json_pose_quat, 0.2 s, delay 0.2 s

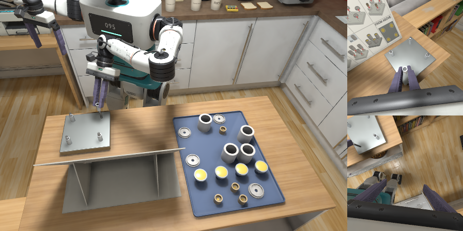R 259 -259 232, 0 0 -100, 0 -100 0, 128. L 389 44 113, 57 1 -82, 1 -100 0, 17. Base. Camera 928 560 837, -63 -20 -75, -35 93 5
{"right": {"position": [0.259, -0.259, 0.232], "rotation": [0.001, -1.000, 0.000, 0.000], "gripper": 0.128}, "left": {"position": [0.389, 0.044, 0.113], "rotation": [0.002, -0.955, -0.004, -0.296], "gripper": 0.017}, "base": [0.000, 0.000, 0.000]}

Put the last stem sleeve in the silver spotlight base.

{"left": {"position": [0.389, 0.044, 0.089], "rotation": [0.001, -0.955, -0.004, -0.296], "gripper": 0.009}}
